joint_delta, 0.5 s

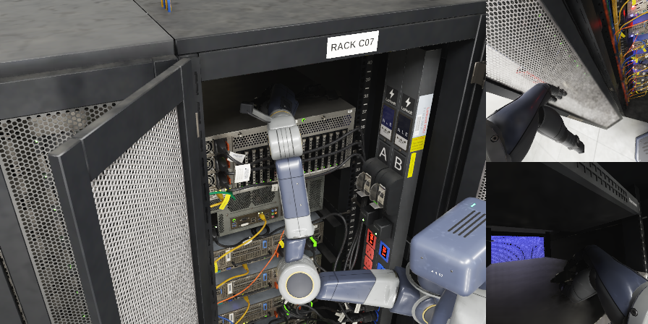R joints -18 102 23 68 -92 -63 48, 559 -403 1788, 69 -59 -41, -22 -71 66, 12, tips 13 29 123, 16 67 125, 7 44 65, -10 42 57, -22 41 52. L joints 71 102 -37 131 100 -105 64, 327 211 1427, 0 0 -100, -100 0 0, 96, tips 15 12 123, 21 -106 124, 4 -106 125, -13 -107 122, -28 -104 102. Torso joints 845. Camera 150 646 2252, 35 -79 -50, -92 -39 -3

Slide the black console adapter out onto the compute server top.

R491512486489491486504515t504488502i499505500m500500507r500499507l500499506 L500500501500501500500500
